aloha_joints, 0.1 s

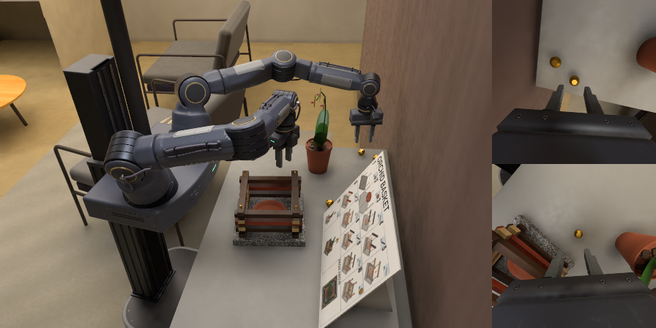R joints -13 81 57 82 -75 80 -68, 395 160 121, -1 -1 -100, 40 92 -1, 39. L joints 36 74 54 38 -72 80 -76, 634 432 74, 1 0 -100, -95 -30 0, 39. Torso joints 573. Base. Camera 686 -924 937, -30 75 -59, 94 33 -6
[0.631, 1.292, 0.940, 0.661, -1.249, 1.403, -1.325, 0.35, -0.232, 1.419, 0.998, 1.423, -1.307, 1.394, -1.188, 0.35, 0.573, 0.000, 0.000, 0.000]

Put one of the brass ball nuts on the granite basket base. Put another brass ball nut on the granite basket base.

[0.632, 1.291, 0.939, 0.664, -1.249, 1.402, -1.323, 0.35, -0.262, 1.491, 0.960, 1.399, -1.355, 1.337, -1.314, 0.35, 0.573, 0.000, 0.000, 0.000]
